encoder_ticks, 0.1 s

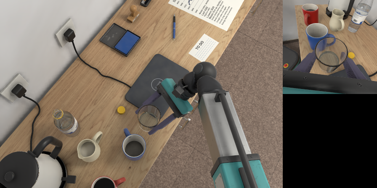R joints 6 74 171 44 -98 61, 642 120 75, -26 72 -65, 94 34 0, 77. Torso joints 677. Camera 406 203 978, 35 -9 -93, -20 -98 2
2120,2891,171,2548,929,2738,77,677

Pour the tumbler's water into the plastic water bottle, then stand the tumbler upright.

2110,2933,152,2571,938,2806,67,678
